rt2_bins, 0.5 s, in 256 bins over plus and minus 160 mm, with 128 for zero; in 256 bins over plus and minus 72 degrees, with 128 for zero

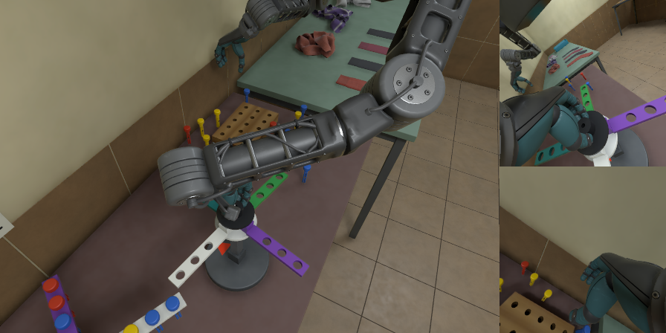R 282 -210 248, 0 0 -100, 57 -82 0, 60, tips 15 9 124, 21 84 125, 4 84 125, -12 85 122. L 509 322 250, -1 0 -100, 84 54 -1, 26, tips 16 -26 124, 24 -67 126, 7 -67 125, -10 -42 56. Base. Camera 661 676 797, -31 -60 -74, -90 45 2

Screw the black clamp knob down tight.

0 128 128 128 128 128 128 96 128 128 128 128 128 128 128 128 128 128 128 128 128 128 128 128 128 128 146 127 149 132 129 114 130 128 113 131 128 129 131 128 128 128
